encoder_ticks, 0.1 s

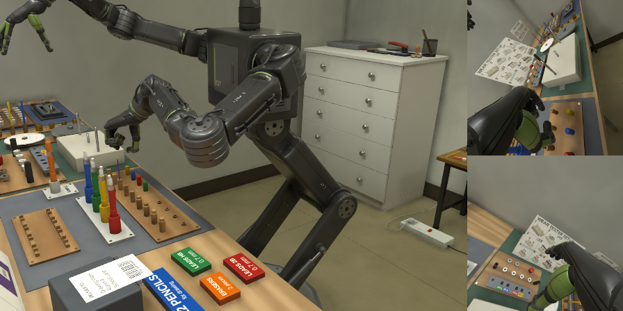R joints 106 37 -72 74 -108 90 -146, 606 -233 355, 0 0 -100, 100 0 0, 96, tips 15 -12 123, 21 106 124, 4 106 125, -13 107 122, -28 104 102. L joints 67 27 -78 122 41 -74 42, 411 -25 83, 14 2 -99, -66 75 -8, 12, tips 18 -28 106, 17 -66 108, 7 -43 74, -10 -40 66, -22 -39 59. Torso joints 378. Base. Camera 629 1128 505, -41 -84 -36, -90 44 0
3250,2471,1230,2891,824,3071,389,96,15,-12,123,21,106,124,4,106,125,-13,107,122,-28,104,102,2808,2360,1164,3439,2510,1201,2522,12,18,-28,106,17,-66,108,7,-43,74,-10,-40,66,-22,-39,59,378,0,0,2048

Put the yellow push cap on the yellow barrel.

3251,2471,1230,2891,825,3071,389,96,15,-12,123,21,106,124,4,106,125,-13,107,122,-28,104,102,2778,2301,1113,3407,2428,1194,2575,12,18,-28,106,18,-67,108,7,-43,74,-10,-41,65,-22,-39,59,378,0,0,2048
